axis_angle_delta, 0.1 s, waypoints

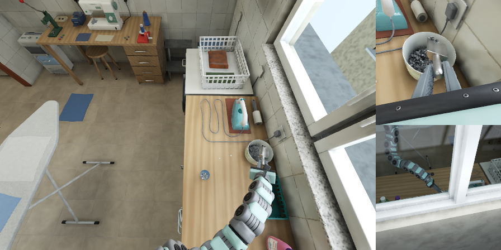R 658 -228 144, 78 -6 -62, 25 -88 40, 21. Base. Camera 274 34 974, 39 24 -89, 53 -85 0

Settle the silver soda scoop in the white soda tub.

position: 0.0 0.0 0.0; rotation: 0.13 0.79 0.60 0.7; gripper: 0.0
base: 0.1 0.0 0.0
